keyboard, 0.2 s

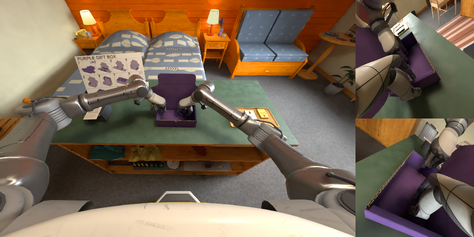R 43 610 491, 3 100 0, -99 3 11, 14, tips 15 30 134, 16 73 136, 7 47 80, -11 43 71. L -119 577 477, -14 99 -1, -99 -14 -8, 9, tips 15 -30 134, 18 -63 133, 7 -47 70, -11 -46 63. Base. Head 0 52. Camera 630, 0 80 60, 100 0 0

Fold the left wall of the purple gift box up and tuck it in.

R> z8 L> d1 r6 s1 i1 l8 z6 index -1 -3 0 middle 0 0 1 ring 0 1 3
